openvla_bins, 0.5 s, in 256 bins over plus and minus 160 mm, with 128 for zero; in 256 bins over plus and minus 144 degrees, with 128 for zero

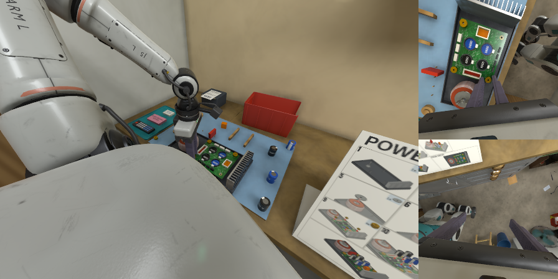R 396 383 -92, 0 74 67, 54 56 -63, 128. L -61 54 517, 0 74 67, -18 66 -73, 23. Base. Head 58 42. Camera 440, 0 -74 -67

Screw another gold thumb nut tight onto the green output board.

128 128 128 128 128 128 255 128 128 128 128 128 128 1 128 128 128 128 128
